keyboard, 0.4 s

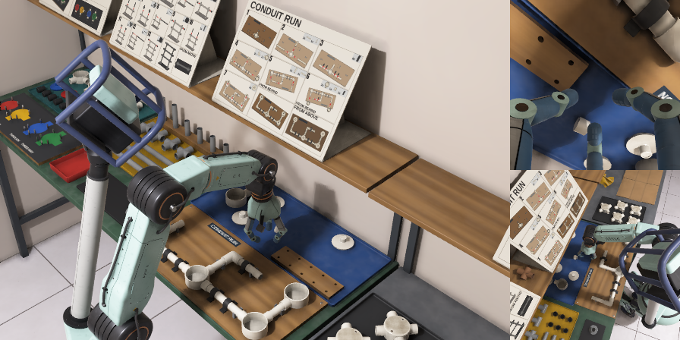R 36 1230 1397, 10 99 8, -80 3 60, 44, tips 0 -30 147, 26 15 147, -26 14 147. Base. Camera 1294, 0 58 81, 100 0 0

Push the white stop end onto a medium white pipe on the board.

> d33 f8 w57 i2 q6 l4
